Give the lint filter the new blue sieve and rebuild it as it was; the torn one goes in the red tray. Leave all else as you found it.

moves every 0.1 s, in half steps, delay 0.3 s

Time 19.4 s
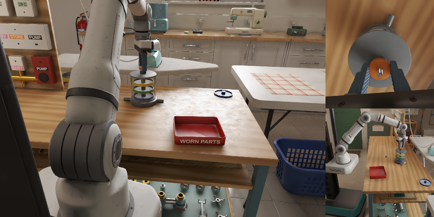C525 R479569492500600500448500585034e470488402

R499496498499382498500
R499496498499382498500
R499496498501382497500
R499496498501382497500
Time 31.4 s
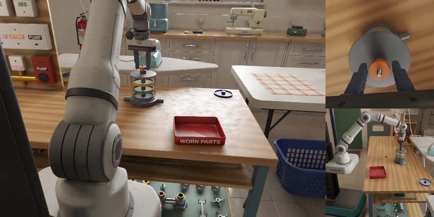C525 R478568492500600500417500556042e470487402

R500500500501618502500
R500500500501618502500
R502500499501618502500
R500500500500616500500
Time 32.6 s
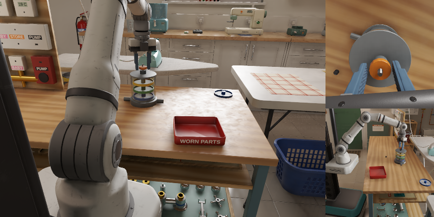C525 R478569492500600500597500523042e470487402

R500500500500500500460
R500500500500500500460
hold
hold
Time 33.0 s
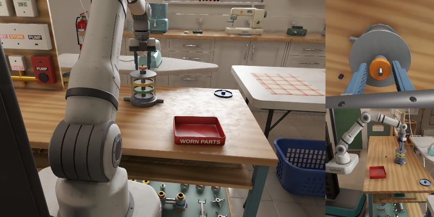C525 R478569492500600500599500517041e470488402

hold
R499500498500476500500
R499500498500432500500
R499498498500396500500
R499498498500382500500
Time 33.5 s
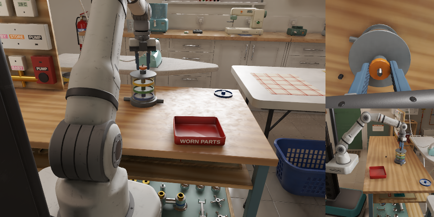C525 R478569492500600500599500516034e470488402

R499498498500382500500
R499498498500382500500
R497498499499382498500
R499498498499382498500
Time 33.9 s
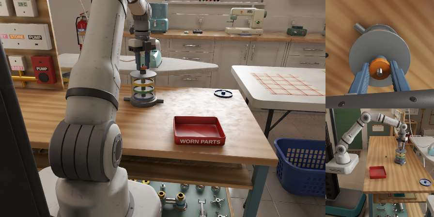C525 R478569492500600500572500570034e470487402

R499498498500382500500
R499498498500382500500
R499498498500382500500
R499498498499382498500
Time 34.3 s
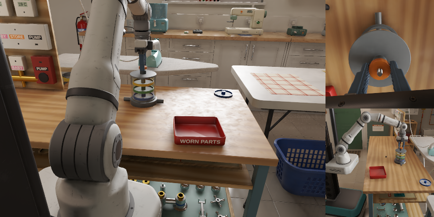C525 R479569492500600500498500600034e470488402

R499498498499382498500
R499498498500382500500
R499498498499382498500
R499496498501382497500
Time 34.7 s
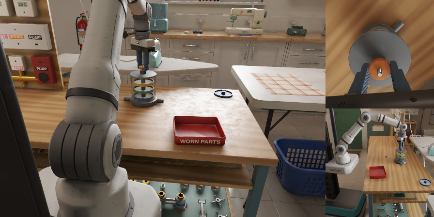C525 R478568492500600500425500567034e470487402

R499496498501382497500
R499496498501382497500
R499496498501382497500
R499496498501382497500
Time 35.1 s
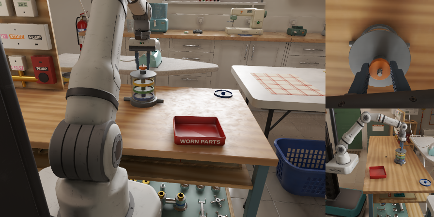C525 R478568492499600500402499480034e470487402

R499496498501382497500
R499496498501382497500
R499496498502382499500
R499496498502382499500
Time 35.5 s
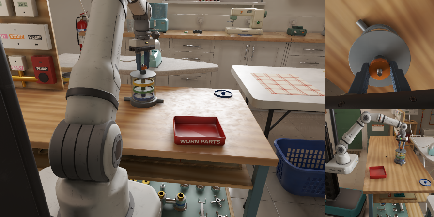C525 R478568492499600500439499421034e470488402

R499496498502382499500
R499496498502382499500
R499496498502382499500
R499496498500382500500
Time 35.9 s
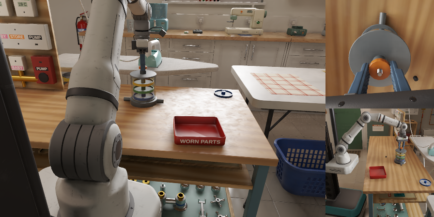C525 R478568492500600499517499401034e470488402

R499496498500406500500
R499496498500450500500
hold
hold
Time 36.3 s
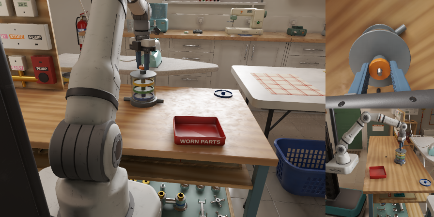C525 R478568492500600500589500454034e470487402

hold
R499496498500500500510
R499496498500500500508
hold
R500498500
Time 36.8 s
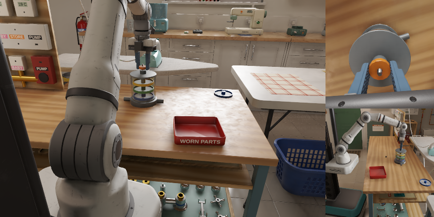C525 R478568492500600500594500465034e470487402

R500500500500526500500
R500500500500568500500
R500500500500602500500
R500500500500616500500
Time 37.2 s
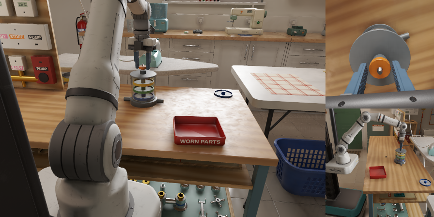C525 R478568492500600500594500465042e470487402

R500500500501618502500
R500500500501618502500
R500500500500618500500
R500500500500618500500
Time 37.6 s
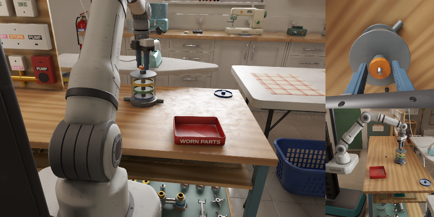C525 R478568492500600500549500413042e470487402

R499500498500618500500
R502500499500618500500
R500500500500618500500
R500500500501618502500
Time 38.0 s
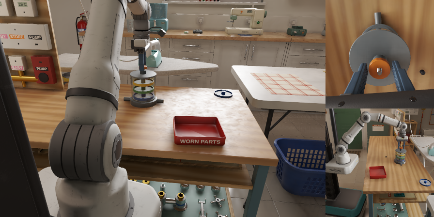C525 R478568492500600500479500402042e470487402

R499500498501616502500
R500500500500616500500
R500500500500618500500
R500500500501618502500
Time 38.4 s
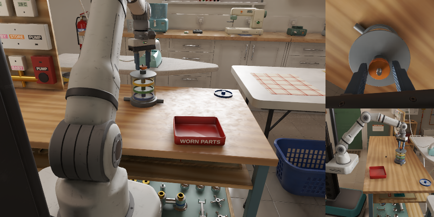C525 R478568492500600500414500449042e470487402

R502498499501618502500
R500500500501618502500
R498500501500618500500
R499500498500618500500
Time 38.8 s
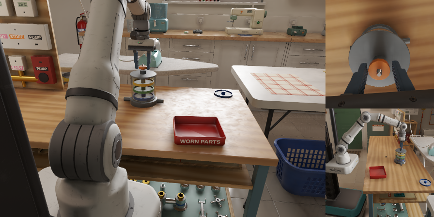C525 R478568492500600500407500538042e470487401

R500500500500618500500
R500500500501618502500
R500500500501618502500
R500498500501618502500
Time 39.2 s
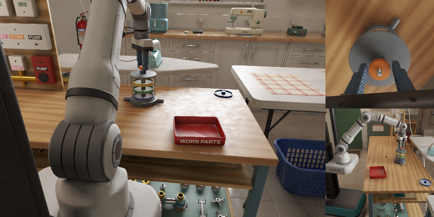C525 R478568492500600500456500590042e470487402

R500500500500618500500
R500500500500616500500
R499500498500616500500
R500498500501618502500
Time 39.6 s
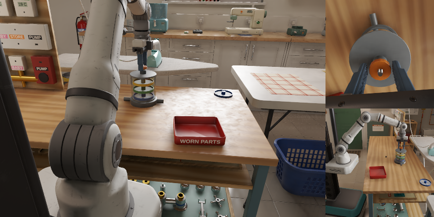C525 R478568492500600500536500593042e470487402

R500500500501594502500
R500500500500550500500
hold
hold
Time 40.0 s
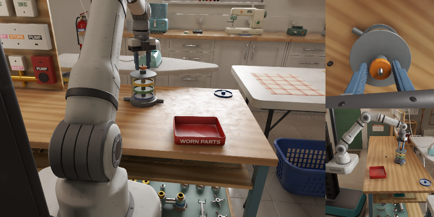C525 R478568492500600500593500538042e470487402

R500500500500500500460
R500500500500500500460
R500500500500500500460
R502498499500498500463
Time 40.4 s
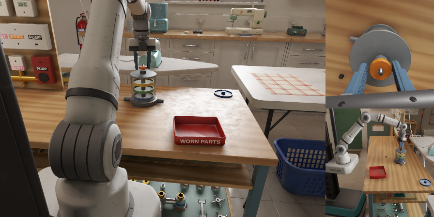C525 R478568492500600500599500516042e470488402

hold
hold
R499498498500476500500
R499498498500432500500
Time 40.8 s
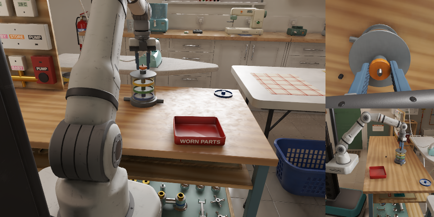C525 R478568492500600500599500517034e470488402

R499498498500398500500
R499498498500384500500
R499498498500382500500
R499498498500382500500
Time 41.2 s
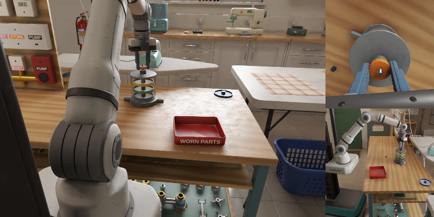C525 R478568492500600500584500554034e470487402

R499498498500382500500
R499498498500382500500
R499498498499382498500
R499498498501382497500
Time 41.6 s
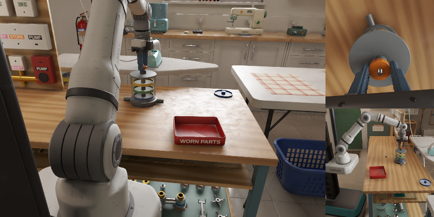C525 R478568492500600500528500596034e470487402

R499498498500382500500
R499496498500382500500
R499496498500382500500
R499496498499382498500
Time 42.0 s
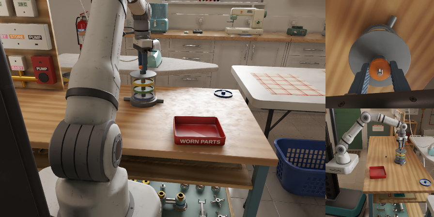C525 R478568492500600500440500580034e470487402

R499496498499382498500
R499496498499382498500
R499496498501382497500
R499496498501382497500
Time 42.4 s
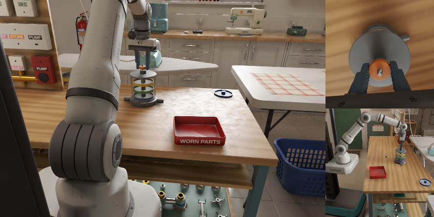C525 R478568492500600500402500521034e470487402

R499496498501382497500
R499496498501382497500
R499496498501382497500
R497496499502382499500
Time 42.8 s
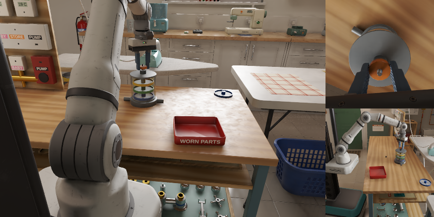C525 R478568492499600500418499442034e470487402

R497496499502382499500
R497496499502382499500
R497496499502382499500
R497494499502382499500
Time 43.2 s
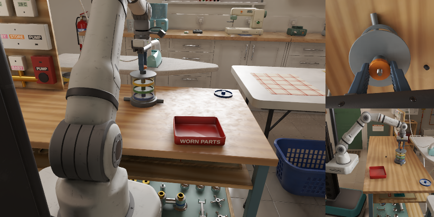C525 R478568492500600499497499400034e470488402

R497494499502382499500
R499494498502382499500
R499494498500408500500
R499494498500450500500
